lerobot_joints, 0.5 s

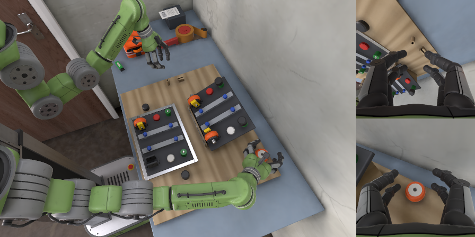R joints 19 13 50 28 71 -62 41, 764 -255 78, 79 42 -45, 47 -88 0, 71, tips 18 -43 147, 18 43 147, -18 44 147, -18 -44 146. L joints 19 -10 92 39 75 -145 -87, 537 281 162, 22 -21 -95, 70 72 0, 36, tips 18 26 146, 18 -26 147, -18 -26 146, -18 26 147. Torso joints 623. Base. Camera 403 -411 856, 12 48 -87, 93 -37 -8
{"right_j1.pos": 18.6, "right_j2.pos": 13.2, "right_j3.pos": 50.5, "right_j4.pos": 27.5, "right_j5.pos": 71.5, "right_j6.pos": -62.0, "right_j7.pos": 41.0, "right_grip.pos": 56, "right_thumb_x.pos": 18.1, "right_thumb_y.pos": -43.4, "right_thumb_z.pos": 146.8, "right_index_x.pos": 18.4, "right_index_y.pos": 43.4, "right_index_z.pos": 146.6, "right_middle_x.pos": -18.4, "right_middle_y.pos": 43.9, "right_middle_z.pos": 146.8, "right_ring_x.pos": -18.4, "right_ring_y.pos": -43.5, "right_ring_z.pos": 146.4, "left_j1.pos": 19.0, "left_j2.pos": -10.3, "left_j3.pos": 92.4, "left_j4.pos": 38.8, "left_j5.pos": 75.4, "left_j6.pos": -145.5, "left_j7.pos": -87.4, "left_grip.pos": 29, "left_thumb_x.pos": 18.4, "left_thumb_y.pos": 25.9, "left_thumb_z.pos": 146.4, "left_index_x.pos": 18.4, "left_index_y.pos": -26.3, "left_index_z.pos": 146.9, "left_middle_x.pos": -18.4, "left_middle_y.pos": -26.4, "left_middle_z.pos": 146.4, "left_ring_x.pos": -18.4, "left_ring_y.pos": 26.3, "left_ring_z.pos": 146.7, "t1.pos": 622.6, "forward.pos": 0.0, "left.pos": 0.0, "turn_left.pos": 0.0}

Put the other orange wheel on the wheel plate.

{"right_j1.pos": 18.3, "right_j2.pos": 14.1, "right_j3.pos": 48.1, "right_j4.pos": 27.2, "right_j5.pos": 71.9, "right_j6.pos": -60.5, "right_j7.pos": 38.9, "right_grip.pos": 55, "right_thumb_x.pos": 18.1, "right_thumb_y.pos": -43.3, "right_thumb_z.pos": 146.8, "right_index_x.pos": 18.4, "right_index_y.pos": 43.1, "right_index_z.pos": 146.6, "right_middle_x.pos": -18.4, "right_middle_y.pos": 42.9, "right_middle_z.pos": 146.8, "right_ring_x.pos": -18.4, "right_ring_y.pos": -42.9, "right_ring_z.pos": 146.4, "left_j1.pos": 19.0, "left_j2.pos": -10.2, "left_j3.pos": 92.3, "left_j4.pos": 38.8, "left_j5.pos": 75.4, "left_j6.pos": -145.4, "left_j7.pos": -87.4, "left_grip.pos": 29, "left_thumb_x.pos": 18.4, "left_thumb_y.pos": 26.2, "left_thumb_z.pos": 147.1, "left_index_x.pos": 18.4, "left_index_y.pos": -27.0, "left_index_z.pos": 147.0, "left_middle_x.pos": -18.4, "left_middle_y.pos": -27.1, "left_middle_z.pos": 146.4, "left_ring_x.pos": -18.4, "left_ring_y.pos": 26.6, "left_ring_z.pos": 146.8, "t1.pos": 622.6, "forward.pos": 0.1, "left.pos": 0.0, "turn_left.pos": 0.0}
